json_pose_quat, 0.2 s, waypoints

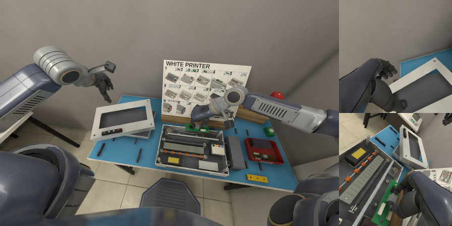R 422 -87 924, 1 -7 -100, -1 100 -7, 7, tips 16 31 124, 15 61 125, 7 45 63, -10 43 56, -22 42 51. L 441 335 1072, 4 -4 -100, -92 -38 -3, 68, tips 15 -5 124, 21 -88 126, 3 -88 126, -12 -88 122, -27 -90 109. Base. Camera 106 11 1428, 60 9 -80, 15 -99 0
{"right": {"position": [0.422, -0.087, 0.924], "rotation": [0.007, -0.003, 0.999, -0.037], "gripper": 0.007, "thumb": [0.016, 0.031, 0.124], "index": [0.015, 0.061, 0.125], "middle": [0.007, 0.045, 0.063], "ring": [-0.010, 0.043, 0.056], "little": [-0.022, 0.042, 0.051]}, "left": {"position": [0.441, 0.335, 1.072], "rotation": [0.003, 0.830, -0.556, 0.027], "gripper": 0.068, "thumb": [0.015, -0.005, 0.124], "index": [0.021, -0.088, 0.126], "middle": [0.003, -0.088, 0.126], "ring": [-0.012, -0.088, 0.122], "little": [-0.027, -0.090, 0.109]}, "base": [0.000, 0.000, 0.000]}

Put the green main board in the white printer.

{"right": {"position": [0.415, -0.048, 0.921], "rotation": [0.008, -0.003, 0.999, -0.041], "gripper": 0.000, "thumb": [0.017, 0.044, 0.120], "index": [0.017, 0.049, 0.121], "little": [-0.021, 0.041, 0.052]}, "left": {"position": [0.442, 0.336, 1.072], "rotation": [0.003, 0.830, -0.557, 0.027], "middle": [0.004, -0.088, 0.126], "ring": [-0.012, -0.089, 0.122], "little": [-0.028, -0.091, 0.109]}}
